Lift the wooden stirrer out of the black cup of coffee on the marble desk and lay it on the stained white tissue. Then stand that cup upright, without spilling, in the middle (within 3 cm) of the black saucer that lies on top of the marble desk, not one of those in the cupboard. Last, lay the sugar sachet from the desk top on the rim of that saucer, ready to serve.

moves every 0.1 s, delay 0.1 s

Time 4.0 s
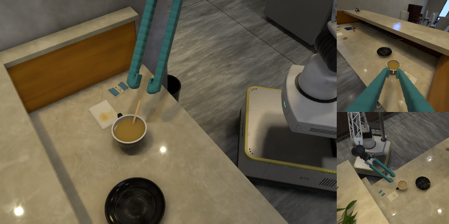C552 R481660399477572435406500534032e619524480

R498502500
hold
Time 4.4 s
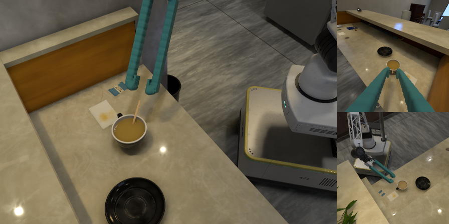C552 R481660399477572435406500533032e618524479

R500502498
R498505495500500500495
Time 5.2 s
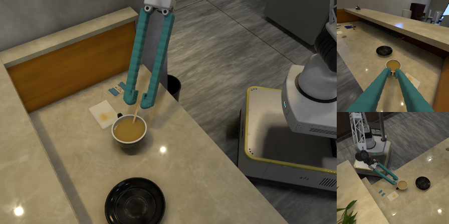C552 R478669391478572434406501533022e611526476

R499503496
hold
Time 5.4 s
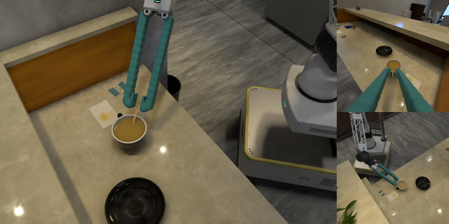C552 R478670390478572434406501533022e610527476

hold
R500500500500500501478
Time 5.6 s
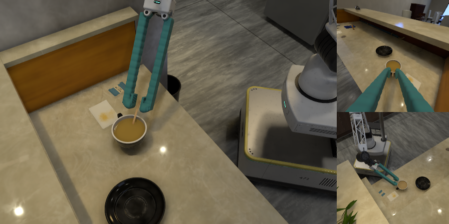C552 R478670390477572434406500533022e610527476

hold
R501500500500500500500
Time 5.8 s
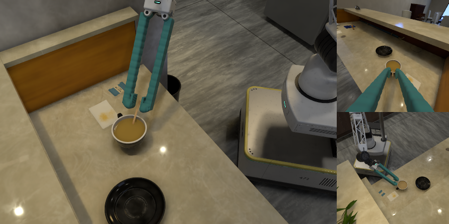C552 R477670389477572434406500533022e610527476

hold
hold
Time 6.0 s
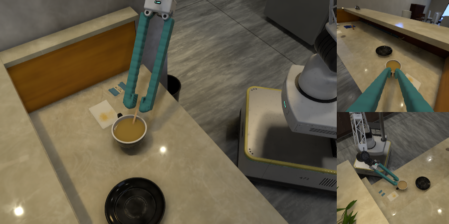C552 R478670390477572434406500533015e610527476

hold
hold
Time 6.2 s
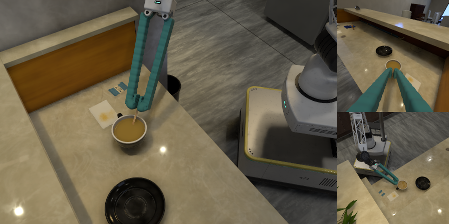C552 R478670390477572434406500533005e610527476

hold
hold
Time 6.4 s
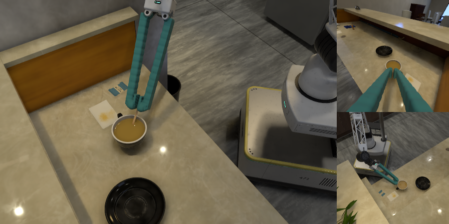C552 R478670390477572434406500533004e610527476

hold
R500499501
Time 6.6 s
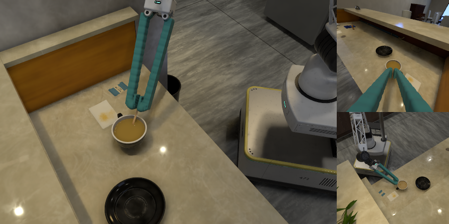C552 R478670390477572434406500533004e610527476

R500496502
R501490503
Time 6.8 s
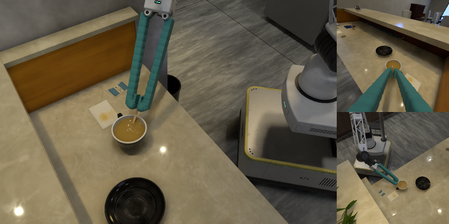C552 R478670390477572434406500533004e610527476

R502481505
R503474508
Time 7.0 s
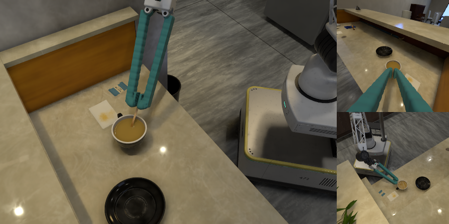C552 R478667390477572434406500533004e611527476

R503470509
R503471509
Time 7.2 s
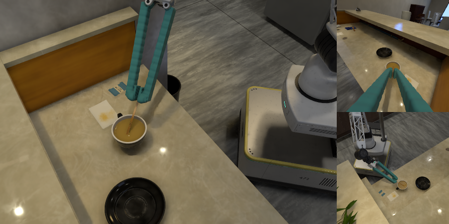C552 R479661392477572434406500533004e614525477

R502478507
R502485505
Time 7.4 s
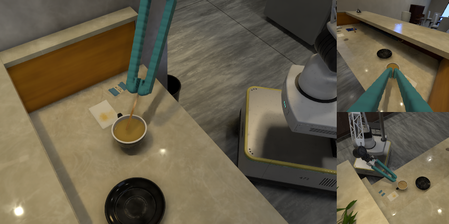C552 R479656394477572434406500533004e618524478

hold
hold
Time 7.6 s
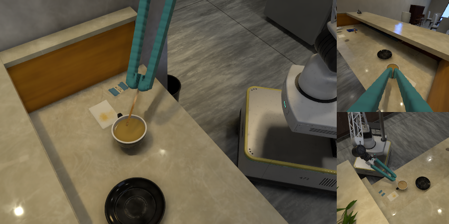C552 R479653395477572434406500533004e619524479

hold
hold
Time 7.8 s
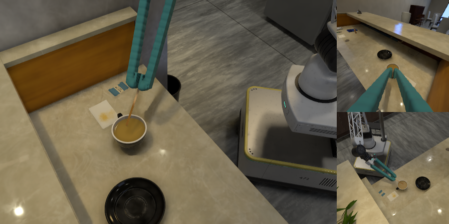C552 R479653395477572434406500533004e619524479

R499500500499503500500
R497501501497506501500
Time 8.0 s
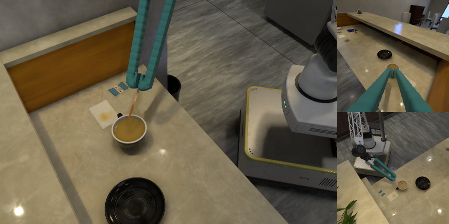C552 R479653395476571434406500534004e620523479

R494503502496511503500
R492505503495515503500
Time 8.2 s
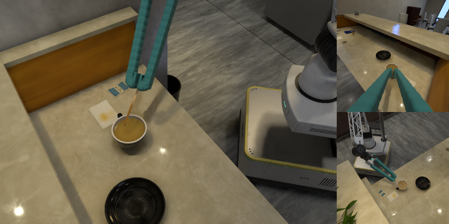C552 R478654395473570434408500538004e621523479

R492506504496518503500
R491507505498519503500
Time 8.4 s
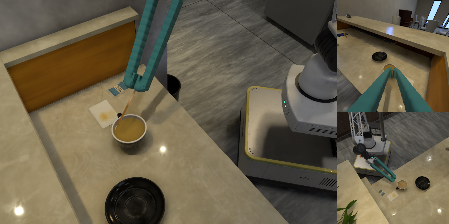C552 R477655396464566434412501548004e624522479

R491508505500520502500
R491509505501520501500
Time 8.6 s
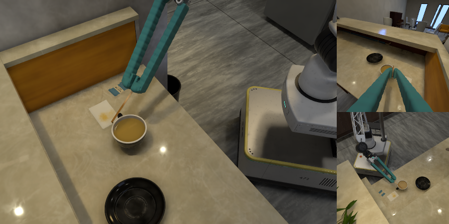C552 R475657397455565439420500560004e629521479

R490510506502520501500
R490511506503519501500
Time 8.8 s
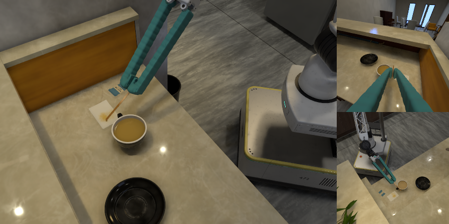C552 R472659398444565448431499573004e635519477

R491511506504519501500
R491513505504519501500
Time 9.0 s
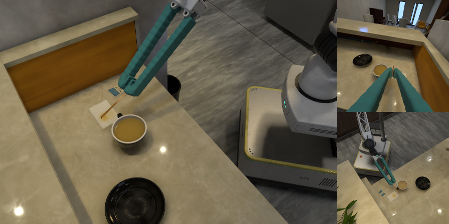C552 R470661399439565455439498579004e636519476

R490513505504519501500
R491515505505518502500
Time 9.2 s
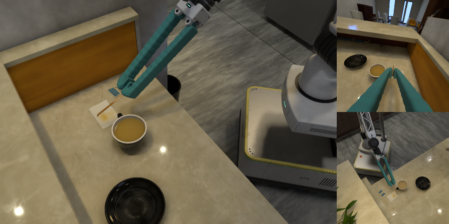C552 R468664400433566465450495587004e637519473

R492514505504516504500
R492512504503514506500
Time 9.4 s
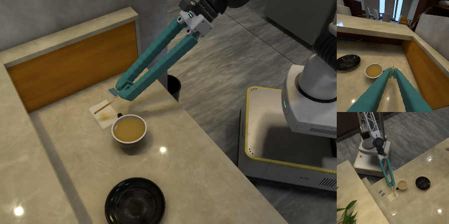C552 R467667401429566476461492592004e636520469

R492510503502512508500
R492511502502511508500
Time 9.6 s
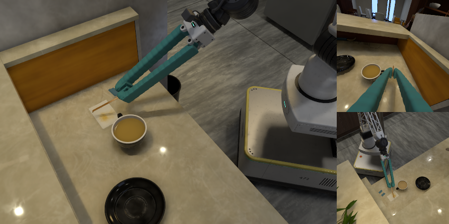C552 R465670402424563484470489595004e634521466

R494510503500509508500
R494511503499507509500
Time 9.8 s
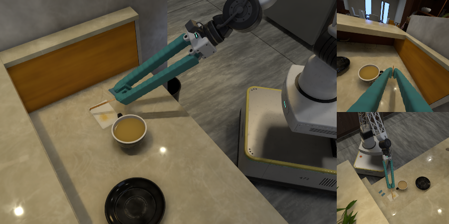C552 R463672403419558491480487597004e629523459

R495510503498505510500
R494511503496504510500
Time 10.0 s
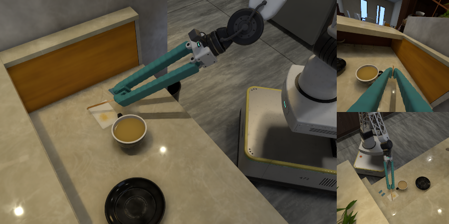C552 R462674403415552493484487598004e625524456

R494511503494504510500
R495512502493503509500
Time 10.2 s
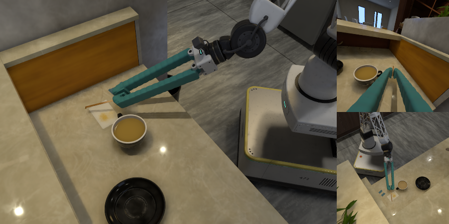C552 R461677404412546494488490599004e621526452

R495514502493501509500
R496516502492500508500
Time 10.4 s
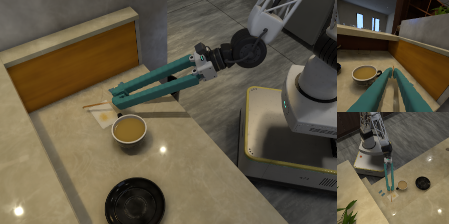C552 R460679404409542493489494599004e618527451

R497515501494500505500
R499512500497500502514
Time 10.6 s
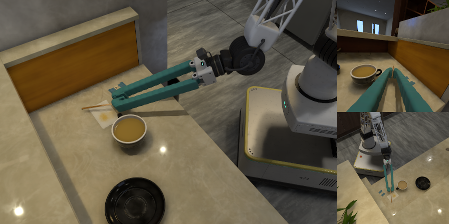C552 R459683404407536490489500599004e609531447

R500507501499501500512
hold
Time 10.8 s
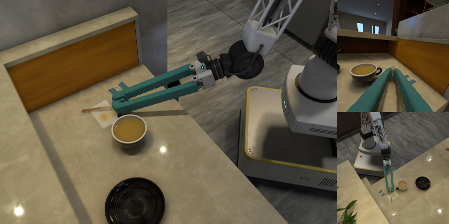C552 R459685404407536490489501599007e608533446

R500500500500500500500
hold
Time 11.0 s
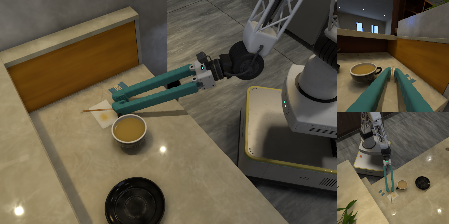C552 R459685404407536490489501599018e608533445

hold
hold
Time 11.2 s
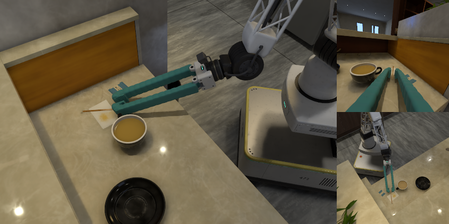C552 R459685404407536490489501599018e607533445

hold
R501495501501501500500
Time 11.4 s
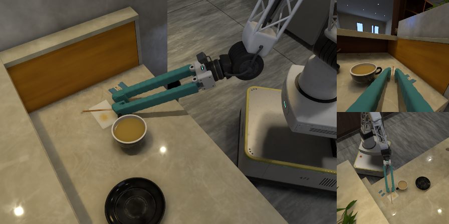C552 R459685404407536490489501599018e607533445

R504489501502502500509
R509481499502504501500
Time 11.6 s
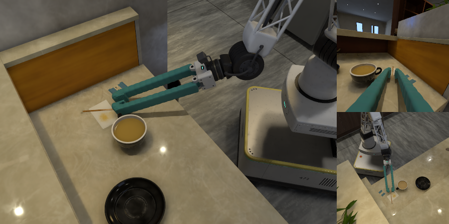C552 R460683404407536492491499600018e610532446

R515474496502505501520
R524470491503506499500
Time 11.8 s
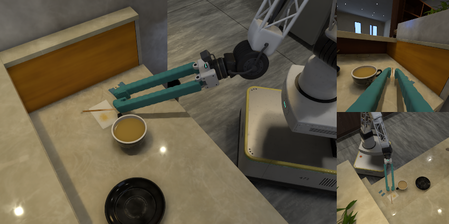C552 R461679404407535494493498600019e612531446

R532469486503505498529
R534473481502505497500
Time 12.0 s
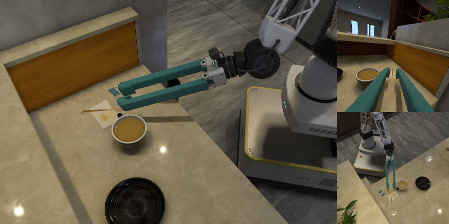C552 R469671401407536499498496600039e624526447

R531478479501504497526
R524485478500504496500
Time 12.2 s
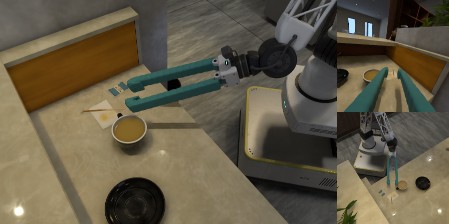C552 R476666397408538503501495600057e632524447

R517492479500504495523
R512497479499504493500
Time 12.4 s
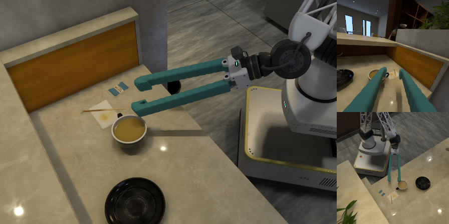C552 R479664393408540505503495600067e634524447

R509499479499504493523
R506501479498503493500
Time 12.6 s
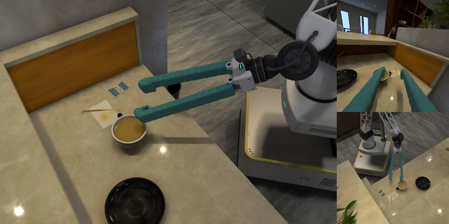C552 R482664388411546509507495600087e636524445

R504504479498503493521
R504505479497503492500
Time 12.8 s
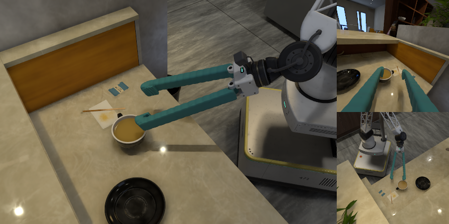C552 R483665384414550510509496599098e636524443

R503507479497504492524
R501506481496503492500
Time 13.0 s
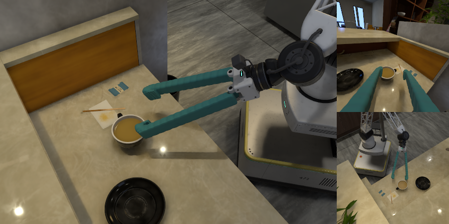C552 R484666380417554511511497599110e636525442

R500507481496503492513
R500505485497502494500
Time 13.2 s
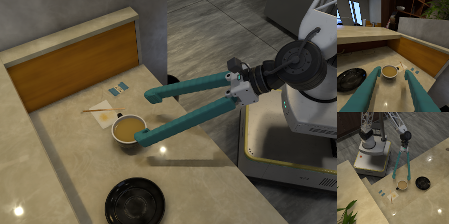C552 R484667375421560513515499599126e634526439

R500505489498501495500
R500501495
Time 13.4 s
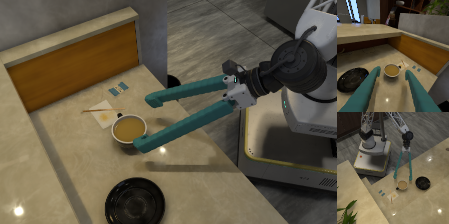C552 R484668373423562513516499599128e633526438

R500500498
hold
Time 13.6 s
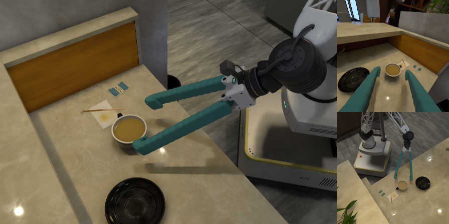C552 R484669372424564513516499599128e632526438

hold
hold
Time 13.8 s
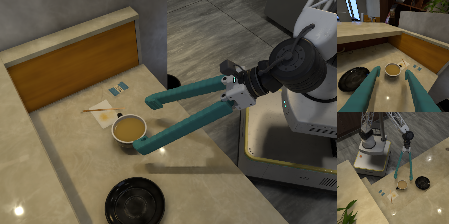C552 R484669372424564512516499599128e633526438

R497502501
R492506502499501500497
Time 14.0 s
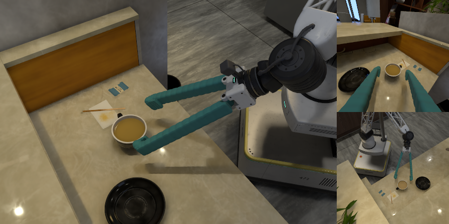C552 R484669372424564512516500599128e632526438

R485512503500502500500
R479517504500502500493
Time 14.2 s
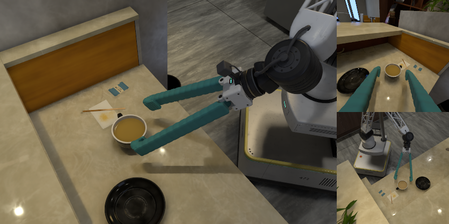C552 R481671372424564513517500599128e630528436

R476520505500502500500
R477519505500501501492
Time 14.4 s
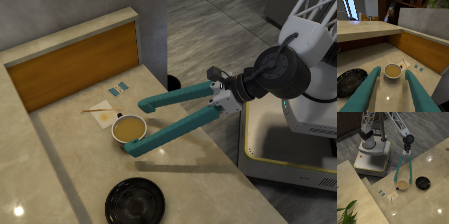C552 R477674373425564514518500598122e627529435

R483514504
R490508502500500501500
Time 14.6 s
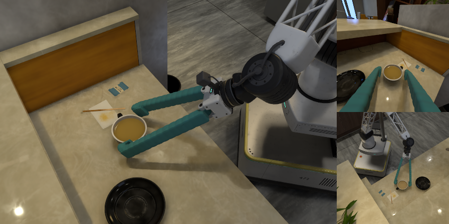C552 R472679374425564515519500598118e621532431

R495503501
hold
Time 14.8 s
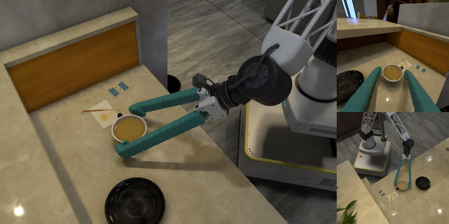C552 R471680374424564515519500598118e621532431

hold
R501500500500500500467
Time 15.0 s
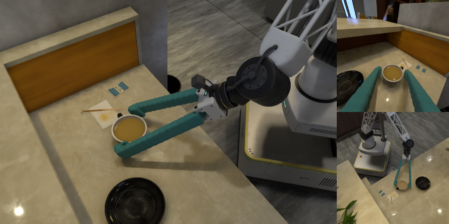C552 R471680374424564515519500598118e620532431

hold
hold
